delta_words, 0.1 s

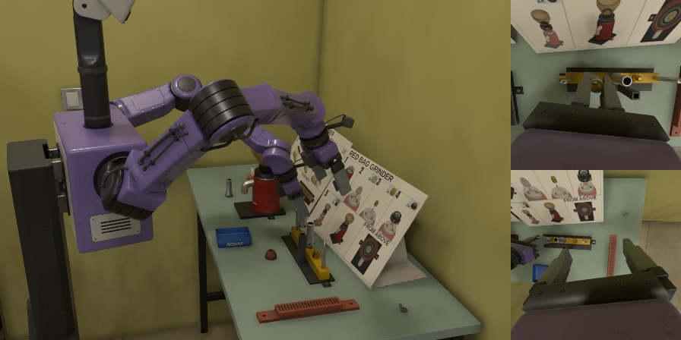R 199 481 1170, 39 90 20, 45 0 -89, 94. L 158 684 1419, 42 91 3, 8 0 -100, 21. Base. Camera 814, 1 36 93, 100 -1 0

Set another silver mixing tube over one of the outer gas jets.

R left 1 L right 4 down 1 away 1 cw 1 tipright 1 close 21 B500500500
